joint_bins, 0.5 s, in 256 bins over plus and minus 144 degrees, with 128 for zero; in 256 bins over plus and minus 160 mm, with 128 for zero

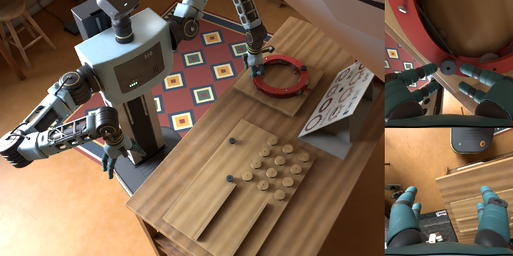R joints 88 72 -69 133 103 -104 -28, 356 -241 214, 0 0 -100, 0 100 0, 112, tips 19 -66 131, 19 66 131, -19 66 131, -19 -66 131. L joints 22 131 -64 131 102 -41 164, 242 471 53, -1 1 -100, 93 -37 -1, 34, tips 19 25 109, 19 -25 109, -19 -25 109, -19 25 109. Torso joints 639. Base. Camera 1030 -386 1248, -49 32 -81, 62 78 -7

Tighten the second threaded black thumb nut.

128 128 128 128 128 128 128 255 128 128 128 128 128 128 128 128 128 128 128 128 128 128 128 128 128 128 128 54 128 124 128 128 132 128 128 131 128 128 124 128 128 128 128 128
